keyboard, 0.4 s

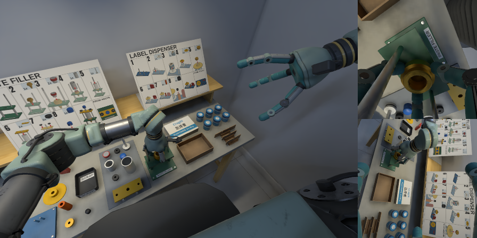R 202 230 325, -79 60 12, -16 -40 90, 142, tips 0 -82 147, 71 41 147, -71 41 147. L -91 588 326, 0 100 0, 47 0 -88, 43, tips 0 29 146, 25 -14 146, -26 -15 146. Base. Camera 1502, 0 73 68, 100 0 0

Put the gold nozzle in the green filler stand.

L> a1 f2 w1 x15
